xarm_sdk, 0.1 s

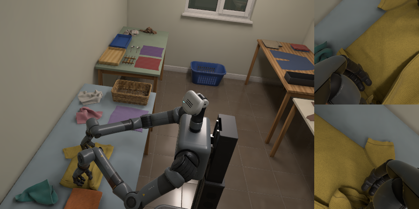R 674 -84 841, -41 0 -91, 91 0 -41, 33, tips 17 22 123, 26 71 125, 6 72 124, -15 72 121. L 613 149 848, -40 0 -91, -91 0 40, 34, tips 17 -21 123, 26 -72 125, 6 -72 125, -15 -71 121. Base. Camera 160 1061 2098, 8 -82 -57, -98 -16 9
right.set_servo_cartesian([674.4, -83.6, 841.3, -156.0, 0.2, 89.9])
right.set_gripper_position(291)
right.move_thumb(16.8, 21.9, 123.4)
right.move_index(25.7, 70.7, 124.9)
right.move_middle(5.6, 71.9, 124.3)
right.move_ring(-14.8, 71.6, 121.4)
left.set_servo_cartesian([613.3, 149.0, 848.0, 156.1, -0.4, -90.1])
left.set_gripper_position(303)
left.move_thumb(17.0, -21.1, 123.4)
left.move_index(25.8, -71.9, 124.9)
left.move_middle(5.6, -71.8, 124.9)
left.move_ring(-14.7, -70.9, 121.0)
base.move(0.0, 0.0, 0.0)

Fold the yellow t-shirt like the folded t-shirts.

right.set_servo_cartesian([679.5, -83.4, 849.4, -157.6, 0.2, 89.9])
right.set_gripper_position(295)
right.move_thumb(17.0, 20.9, 123.5)
right.move_index(25.9, 71.2, 124.9)
right.move_middle(5.6, 72.7, 124.5)
right.move_ring(-15.3, 72.3, 121.4)
left.set_servo_cartesian([617.1, 149.3, 855.5, 157.7, -0.4, -90.1])
left.set_gripper_position(301)
left.move_thumb(16.9, -21.1, 123.5)
left.move_index(25.8, -71.8, 125.0)
left.move_middle(5.6, -72.3, 125.0)
left.move_ring(-15.3, -72.2, 121.3)
